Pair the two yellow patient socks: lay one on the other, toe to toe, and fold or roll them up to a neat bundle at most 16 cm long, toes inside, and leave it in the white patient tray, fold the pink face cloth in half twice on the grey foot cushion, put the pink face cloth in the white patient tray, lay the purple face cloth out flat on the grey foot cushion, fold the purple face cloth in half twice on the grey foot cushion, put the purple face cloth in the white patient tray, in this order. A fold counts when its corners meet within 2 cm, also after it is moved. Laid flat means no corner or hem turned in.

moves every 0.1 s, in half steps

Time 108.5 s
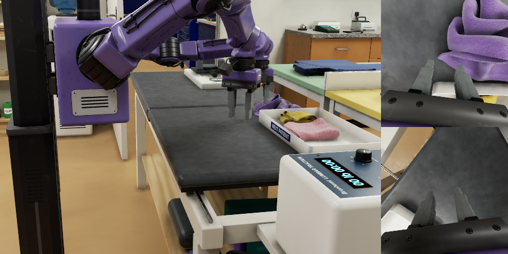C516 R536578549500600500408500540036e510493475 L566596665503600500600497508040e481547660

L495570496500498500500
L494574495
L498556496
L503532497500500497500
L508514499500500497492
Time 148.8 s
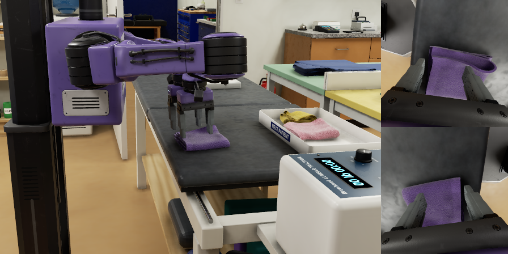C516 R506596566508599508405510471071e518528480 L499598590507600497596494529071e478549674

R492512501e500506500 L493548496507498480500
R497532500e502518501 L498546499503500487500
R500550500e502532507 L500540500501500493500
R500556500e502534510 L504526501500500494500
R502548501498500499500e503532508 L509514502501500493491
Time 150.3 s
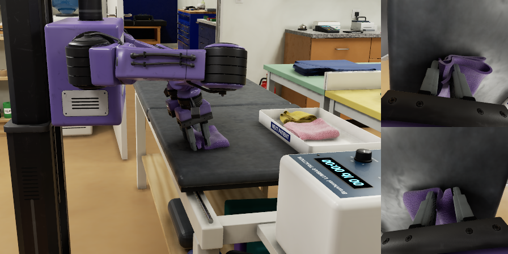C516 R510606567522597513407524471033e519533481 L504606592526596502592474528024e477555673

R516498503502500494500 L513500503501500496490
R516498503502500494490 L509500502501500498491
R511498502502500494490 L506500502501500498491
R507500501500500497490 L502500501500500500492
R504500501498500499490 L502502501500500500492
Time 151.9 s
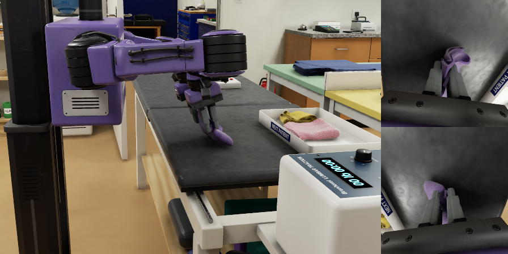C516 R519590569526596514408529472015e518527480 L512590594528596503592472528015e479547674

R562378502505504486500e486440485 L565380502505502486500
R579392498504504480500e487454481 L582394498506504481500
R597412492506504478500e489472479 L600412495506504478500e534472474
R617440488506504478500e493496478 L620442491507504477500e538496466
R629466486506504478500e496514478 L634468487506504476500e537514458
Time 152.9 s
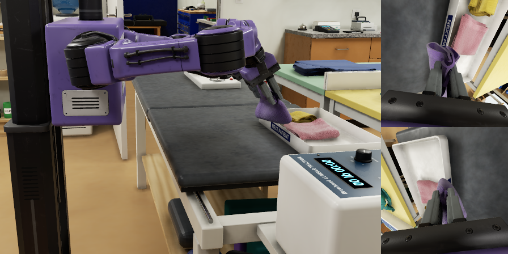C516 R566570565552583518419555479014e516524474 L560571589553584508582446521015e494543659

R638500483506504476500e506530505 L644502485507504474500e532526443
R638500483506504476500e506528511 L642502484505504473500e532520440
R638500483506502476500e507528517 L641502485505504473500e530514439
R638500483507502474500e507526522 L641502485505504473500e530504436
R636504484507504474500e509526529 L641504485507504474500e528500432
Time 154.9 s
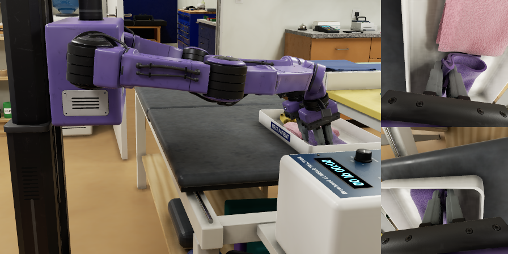C516 R599602554531594512407533481013e520541492 L594602579533595501593468519014e505551624

R483516498497500513509 L483518498499500513508
R497506500498500509500 L497508500501500508500
R504504501499500507510 L504506501498500509510
R510504501498500509500 L509506502499500510509
R510504504498500509511 L510506504499500510511
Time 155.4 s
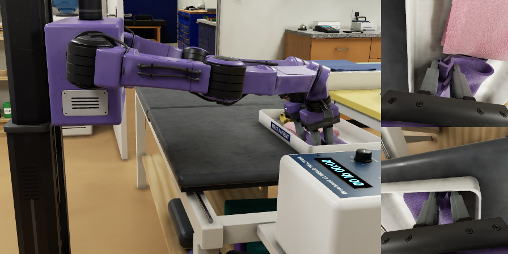C516 R598604554522597511405524481036e520542496 L592604579524597499595477519024e505551620

R510504501498500509500 L509506502499500510500
R509504502498500509513 L509506502498500509514
R510502501498500509500 L511504502498500509500
R509502502498500509512 L510504501498500509512
L507504501
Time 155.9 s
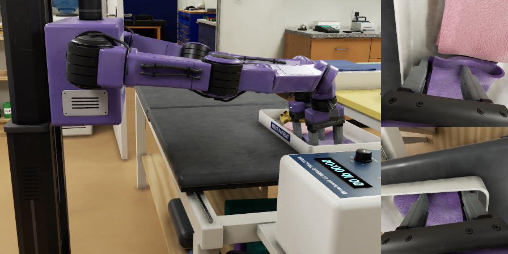C516 R599604555516598509404518480061e519542505 L594605579517598498597483520060e506547610

R502500501499500504505
R498488499
R496472499500500500506
R494458498
R491452498500500500500 L502500501500500500506
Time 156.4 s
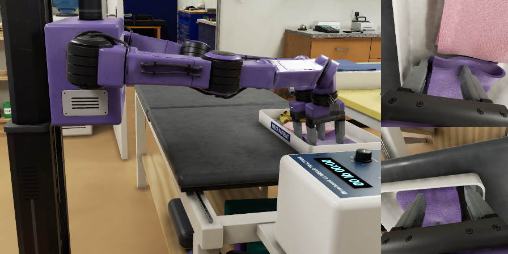C516 R599600554516598509403517480072e519540505 L594605579517599497597484520060e506545607

R493458499e505486483 L499490502
R496468499 L496474502500500500508
R497480500 L493454499
R497490500500500500503 L489440498
L491450498
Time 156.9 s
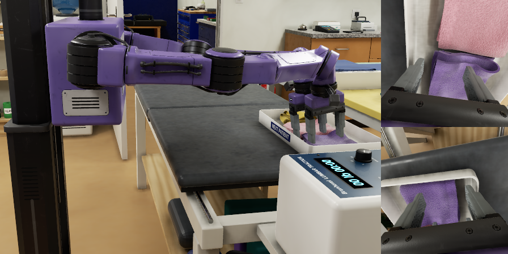C516 R598594554515598509403517480075e520538503 L593598579517599497597484520074e506545612

L494470498
hold
hold
hold
hold
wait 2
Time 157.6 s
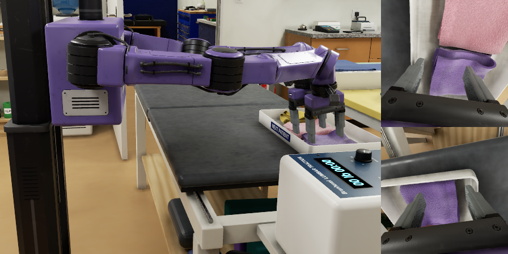C516 R598594554515598509403517480075e520538502 L593595579517599498597484520074e507544614

L498520509496500507472
L495540514494500513500
L495552514494502513500
L498548509
L502530504499500502500
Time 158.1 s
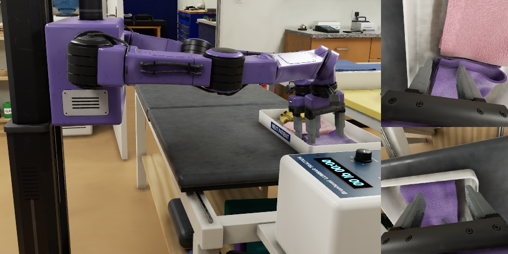C516 R598594554515598509403517480075e520538502 L592603581510599494598491519046e506543608

L506514502501500496492
L509504502501500493500
L511504502501500493492
L513502503502500491500
L513502503504500490491
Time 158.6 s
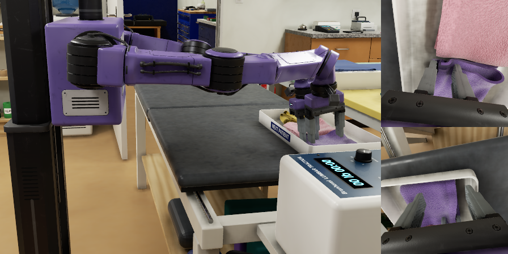C516 R598594554515598509403517480075e520538502 L594604581515599495597486519021e506544609

L513500503502500486500e500526540
L511500502503500484490
L509500502502500486490
L506500502502500491493
L503500503500500497493
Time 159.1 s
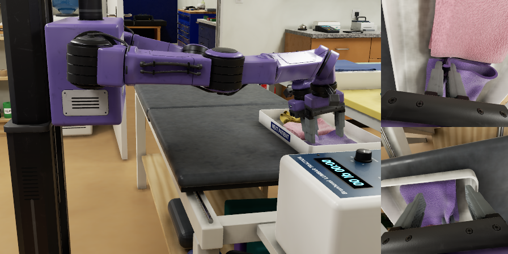C516 R598594554515598509403517480075e520538502 L596604582523597497596478519011e506548616

L500500500500500500494
L500502500500500500494
L500502500500500500495
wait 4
L501490498
L501478498
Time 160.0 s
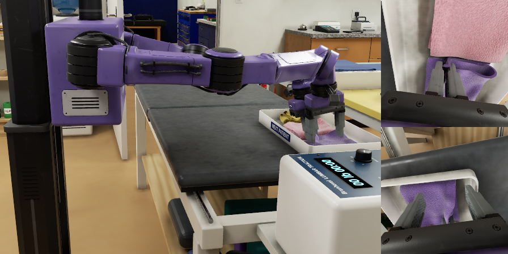C516 R598594554515598509403517480075e520538502 L596603582524597497596477519010e506548616

L505466497
L505462497
L505468497
L501480498500500500530
L494490500500500503500
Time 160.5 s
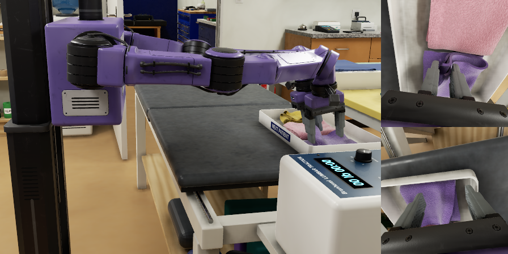C516 R598594554515598509403517480075e520538502 L597597581523597497596478519038e507545615

L487494499499500504540
L481494497499500507530
L480492496498498509500
L483490495498500509500
L490490496498500509500
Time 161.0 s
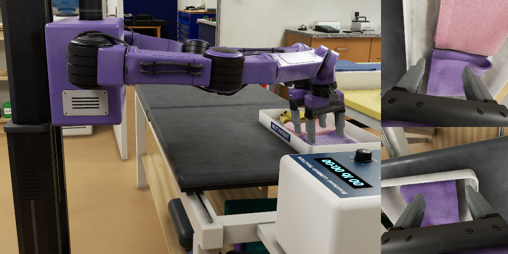C516 R598594554515598509403517480075e520538502 L594595581518598496597483519070e507545617

hold
L498496499
hold
hold
L499500502
hold
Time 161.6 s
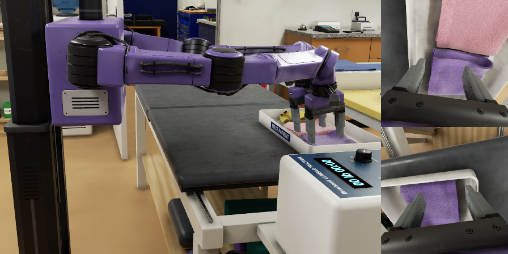C516 R598594554515598509403517480075e520538502 L593595580517599495597485519070e507544615

hold
hold
R483472493 L481470510
R464450484 L459444522e495514581
R436440467499500502500 L428438543e486528621
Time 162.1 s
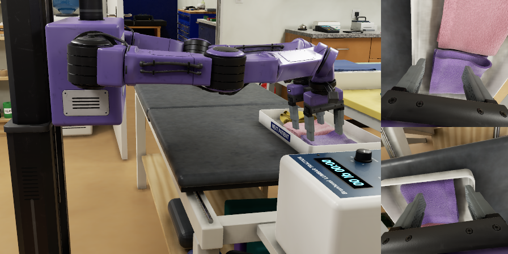C516 R596591553515598509403517480075e520537498 L591591582517599495597485519070e507544621

R412450457497500503500 L405450560500500503500e472532635
R397464447496500507500 L390466574502500507500e462524637
R391474442495500512500 L384476577504500511500e456512626
R388480439494500513500 L380480578504500514500e451502616
R386480439494500513500 L380480578502500515500e446492610
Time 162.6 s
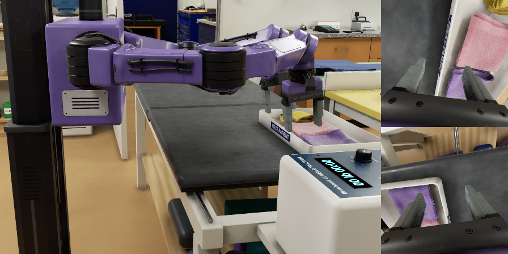C516 R577583543512599507403513480075e517532475 L570583595513599497597488519070e499549648

R387480441494500513500 L380480578504500517500e441484603
R387480441492500515500 L380482578504500517500e437480596
R394482444492500515500 L386482575504500517500e433478588
R403484449494502513500 L394482569504500514500e434476578
R419486458494502510500 L412484558502500513500e443476562
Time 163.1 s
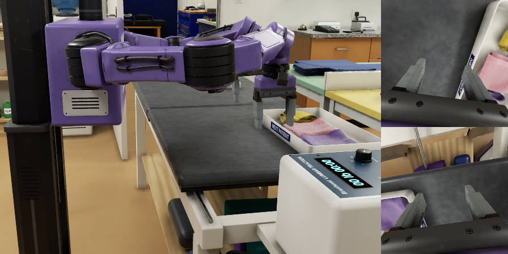C516 R555579532504600502402504480075e510528458 L547580611504600499598496519070e486546668

R438490467495500509500 L431488545502500510500e455478545
R462494480 L456492528e469488529
R481498488 L477496514
hold
hold
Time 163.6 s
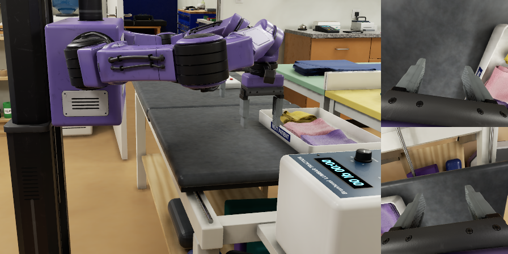C516 R547578527500600500402500480075e507527454 L538578617500600500598500519070e480543674

hold
hold
L500500500
hold
hold
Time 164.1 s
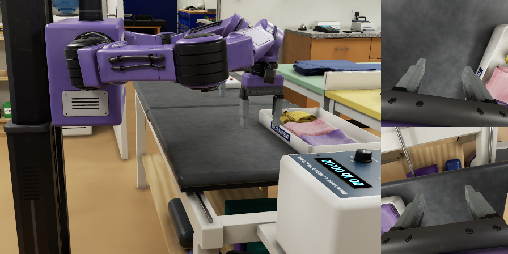C516 R547578527500600500402500480075e507527454 L538578617500600500598500519070e480543674

hold
hold
hold
hold
hold
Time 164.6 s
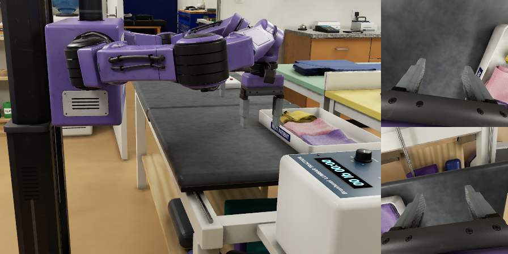C516 R547578527500600500402500480075e507527454 L538578617500600500598500519070e480543674

done
